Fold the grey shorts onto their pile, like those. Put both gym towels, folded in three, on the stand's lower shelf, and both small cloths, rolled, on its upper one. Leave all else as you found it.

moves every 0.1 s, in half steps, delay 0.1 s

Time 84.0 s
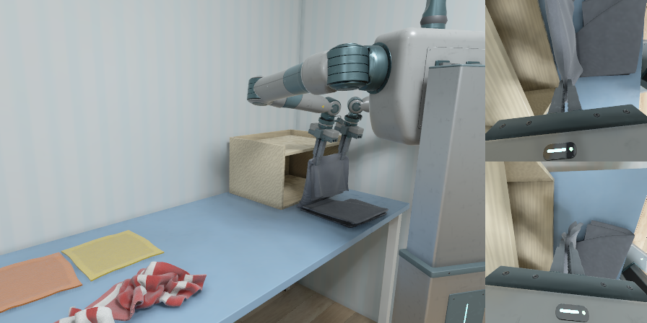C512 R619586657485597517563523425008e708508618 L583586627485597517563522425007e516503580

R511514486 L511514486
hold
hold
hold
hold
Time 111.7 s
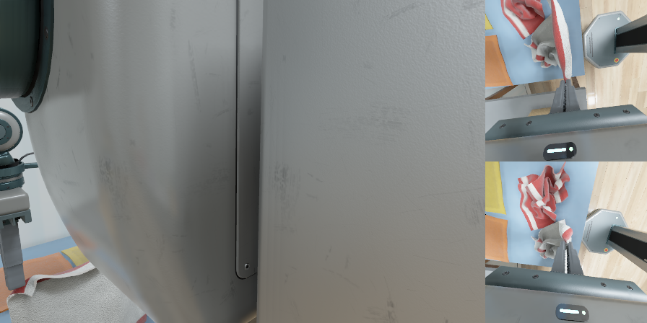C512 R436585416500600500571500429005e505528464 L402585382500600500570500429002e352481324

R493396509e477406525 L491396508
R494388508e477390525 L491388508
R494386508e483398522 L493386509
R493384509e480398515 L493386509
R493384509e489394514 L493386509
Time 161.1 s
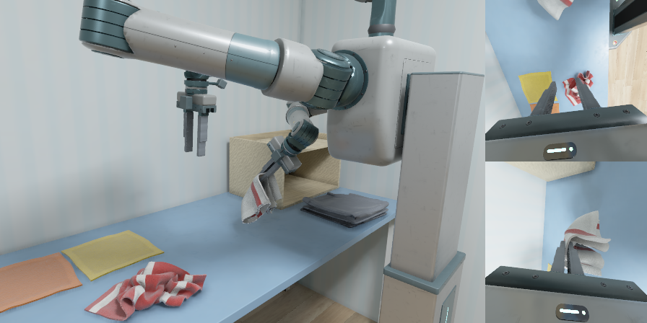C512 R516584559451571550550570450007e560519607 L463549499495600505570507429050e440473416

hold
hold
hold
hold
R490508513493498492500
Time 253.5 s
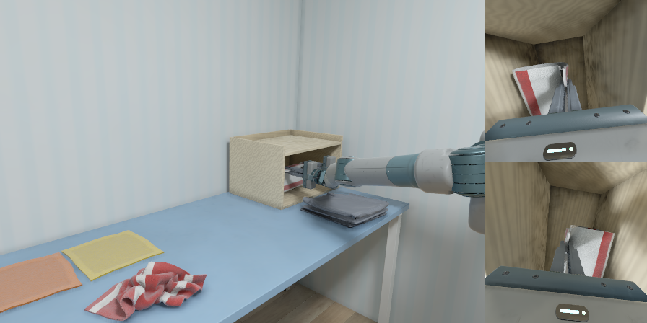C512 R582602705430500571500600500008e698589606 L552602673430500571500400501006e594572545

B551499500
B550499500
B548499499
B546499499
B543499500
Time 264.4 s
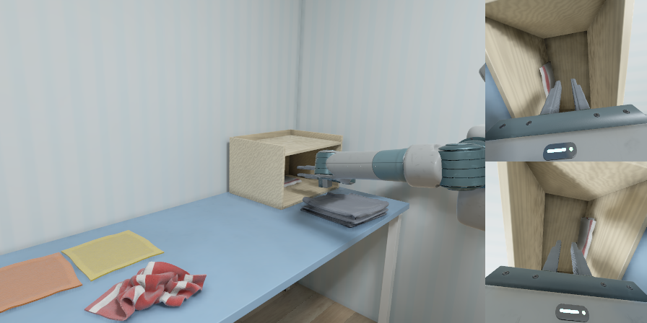C512 R601603693429511570507599493025e729582627 L572603663430511571492401507026e578567547

B447495500
B455496500
B466497500
B479498500
B492500500
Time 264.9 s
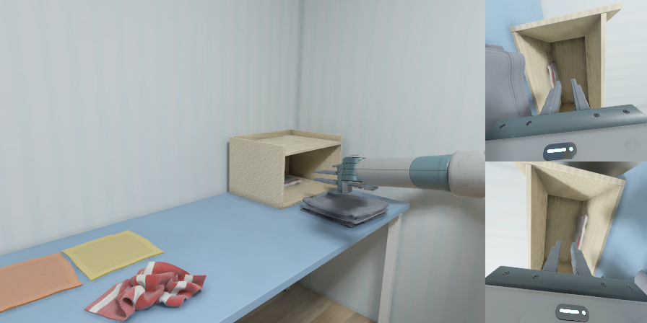C512 R617603674430510570507599493025e745582606 L587603643430510571492401507026e595568526

B499506502
B500515505
B498526508
B496536510
B494544513
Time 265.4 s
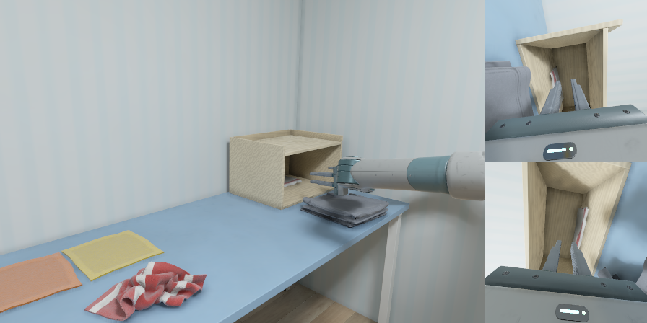C512 R607604668428511569508599492025e739582601 L578604637429511569492401507026e590568519

B493551516
B493557518
B493562519
B492565520
B492567521
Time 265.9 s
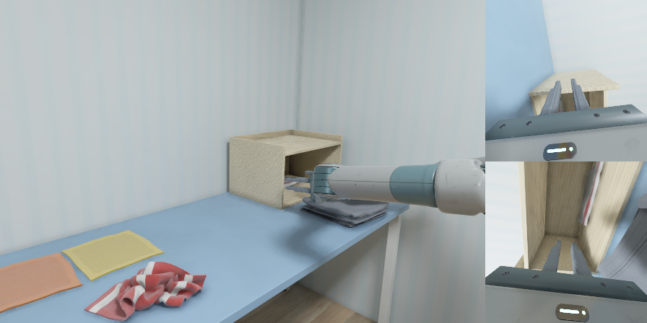C512 R571603640424511564508599493025e709582584 L544603607425511565492401507026e565568493

B492568521
B492567521
B492563520
B493558518
B494553516
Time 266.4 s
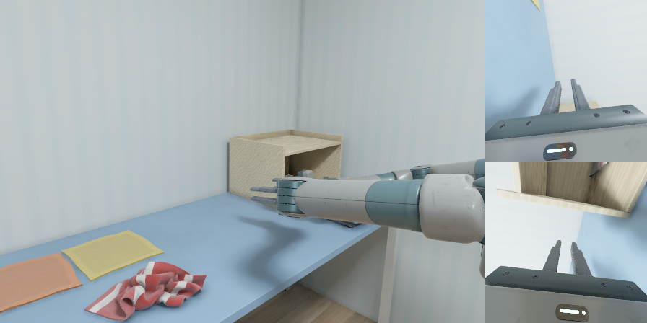C512 R530603604419511558509599494025e672582559 L506603569420511559491401506026e536568457

B495546514
B496538512
B497528509
B498518506
B499508503
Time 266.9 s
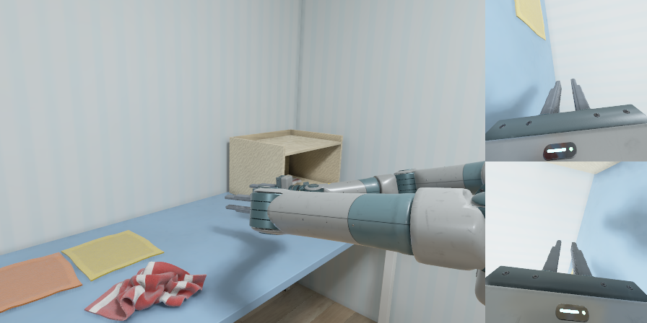C512 R507603582417511555509599494025e649582541 L484603546417511555491401505026e518568433

B501505501
B505508501
B511515502
B516522503
B520529503
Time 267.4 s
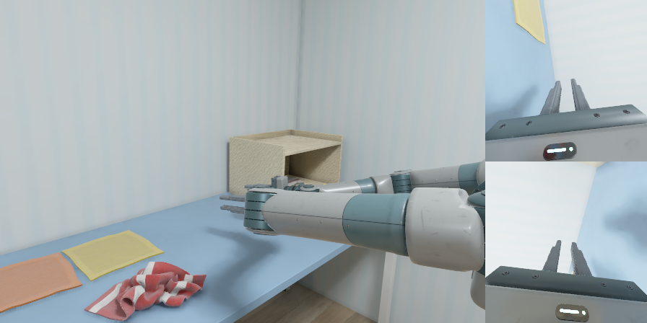C512 R501603580416510554509599494025e643582539 L479603544417510555491401506026e513568429

B524535504
B528540505
B532545506
B534549506
B536553506
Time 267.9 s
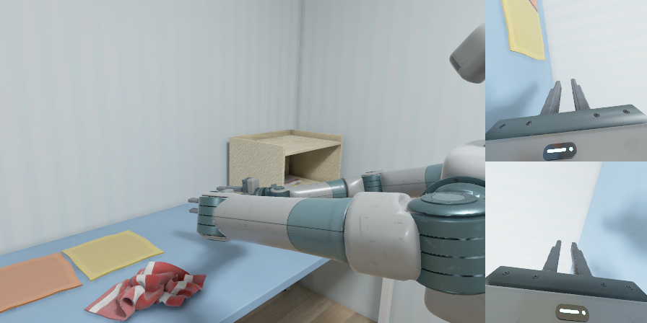C512 R472603572415511552509599494025e616582534 L450603535416511553491401505026e488568423

B538555507
B540557508
B541558508
B541558507
B540558507
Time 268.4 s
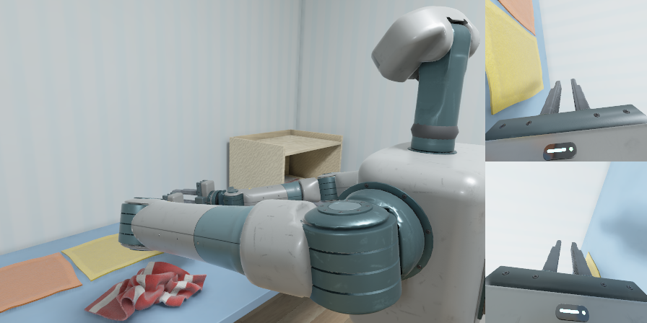C512 R430603560414511550509599495025e577582527 L409603523414511551491401505026e452568411

B539556508
B537554507
B535550507
B532547506
B529542506
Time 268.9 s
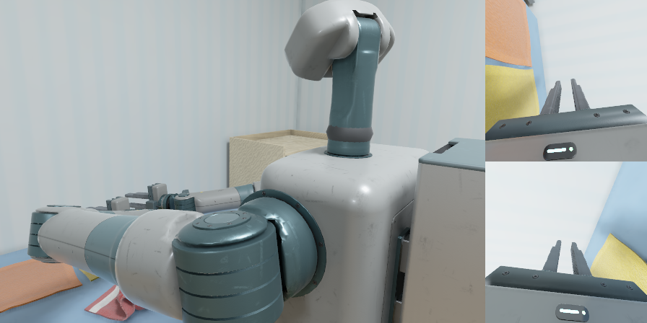C512 R391603547413511548509599495025e538582518 L371603510413511548490401505026e415568399

B526537504
B522530504
B517524503
B512518503
B508512501
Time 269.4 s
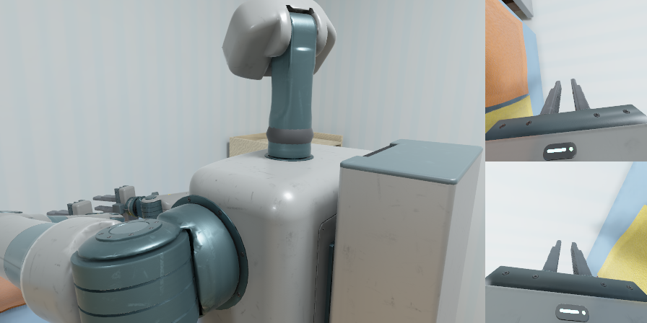C512 R367603540412511546510599495025e513582512 L348603502413511547490401505026e393567391

hold
hold
hold
hold
hold
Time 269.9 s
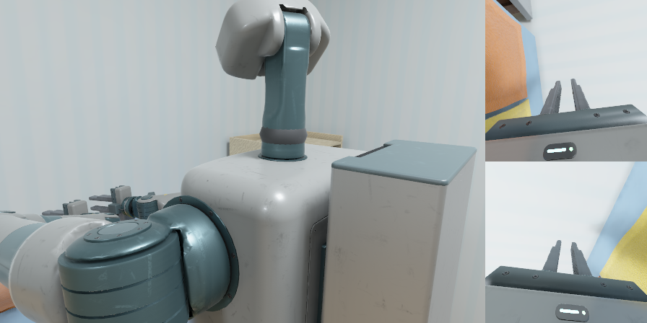C512 R366603539412511546509599495025e509582511 L346603501412511547491401505026e389567390

hold
hold
hold
hold
R526498477493500487500 L523500477493498487500
R552502457486500473503 L546504455486498473503
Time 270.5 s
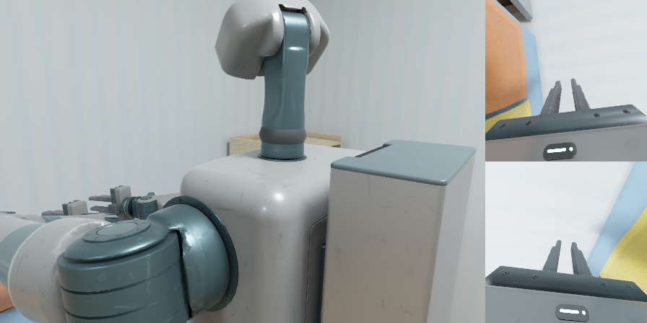C512 R365603539412511546509599495025e509582511 L346603501412511547490401505026e389568390

R574502439480500461500 L566504440482498462500
R584506434478500457500 L572504432480498458500e471466469
R586510431477500456500 L575506432478496457500
R588514432477500456500 L576508430477496456500
R586516431478500454500e513412516 L575512432477496456500
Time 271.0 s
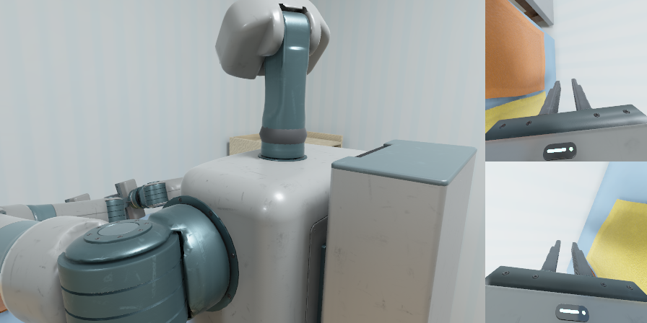C512 R378604529417536544531593483028e516566518 L358604491417536543467407516029e383562384

R584516434478500454503e507414511 L573514431477496456504
R577516436478500454500e496422505 L568516434478496457500
R573516441475500454500 L561516436479494455504
R569518442475500454500 L560518441479494455500e491498485
R568518444477498456500 L559516442479494455500e491494485
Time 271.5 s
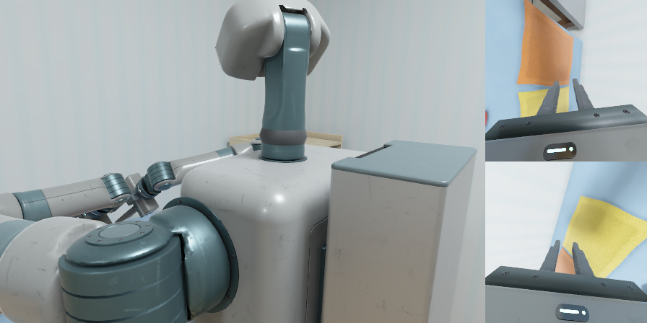C512 R395607516433565536558576469031e519550520 L372608477432566533441425528035e380559379

R566518443477498456500 L559518442479494455500
R568518444477498456503 L559518442479494455503
R565516444477498456500 L559518442481494454500
R564518446477498456504 L556518445482494455500
R560516448477498456500 L555518447481494457500
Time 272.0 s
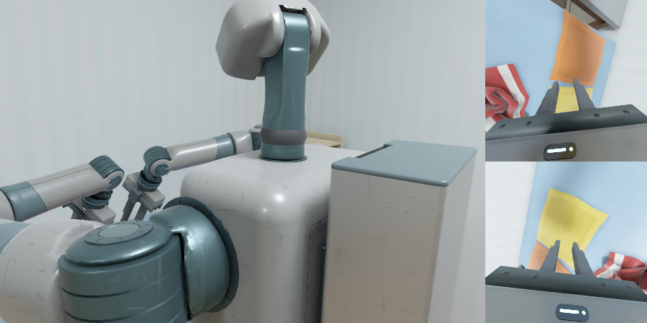C512 R409612505457587522578548460031e517542520 L384611466456588519419452534038e378559376

R560520451478500457500 L554520448481494457500
R564528446478500457500 L561530443481494457500e495522483
R570540441478500457500 L569542440482494455503e492518478
R567552441478500457500 L567552441482494455500e492522475
R558560449480500458500 L561558449484494456500
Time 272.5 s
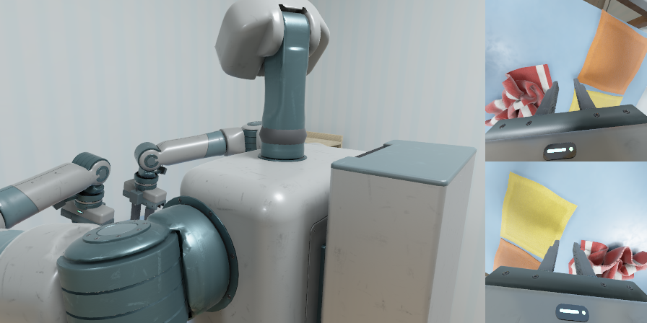C512 R421617494486599507588516455035e511540518 L396617455485599506408484535041e377563372

R544576461485500468500e464540487 L547574461488496467500
R528584474e472544490 L534586473493498479500
R518568484496500492500 L520568485
L510538490
L504512495
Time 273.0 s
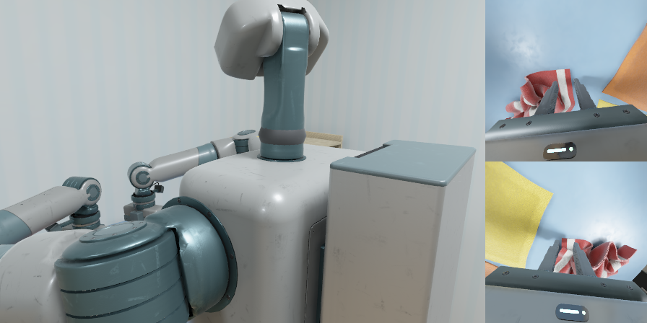C512 R430632487506600497589493454035e505547515 L406632447506600498406507533041e377572368

hold
hold
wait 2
R501498498
L503498500
R500500500
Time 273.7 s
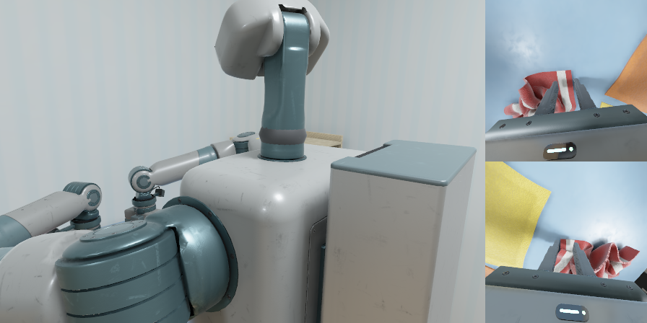C512 R430634487506600497589493454035e505548515 L406634447506600498406507533041e377573367

hold
hold
R501498498
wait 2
R501506498500500500497 L498506499500500500495
R501514498 L496516499500500500490
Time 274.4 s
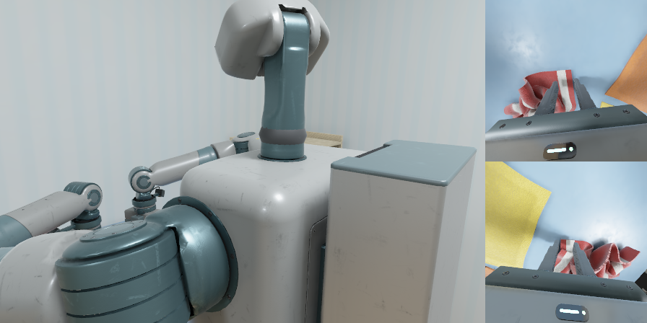C512 R430634487506600497589493454035e505548515 L406634447506600498406507533041e377573368

R498522499500500500497 L496524499
R498522499 L496524499
L498516499
R500506497
hold
